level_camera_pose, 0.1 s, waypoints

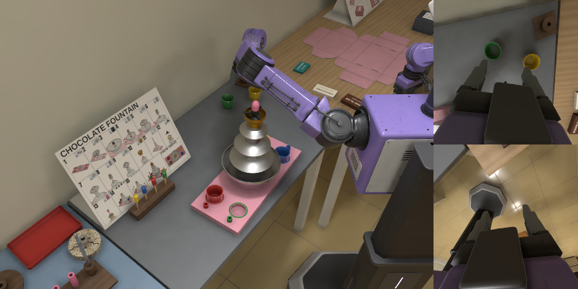R 687 945 1169, 0 100 0, 87 0 49, 72. L 99 966 1362, -19 96 20, 86 6 51, 78. Base. Camera 1116, 0 71 71, 100 0 0
R672736542500600500587500549072 L525742590481596520586506551078 B500500500

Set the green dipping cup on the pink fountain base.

R672736542500600500588500548072 L520749591479595521578504563078
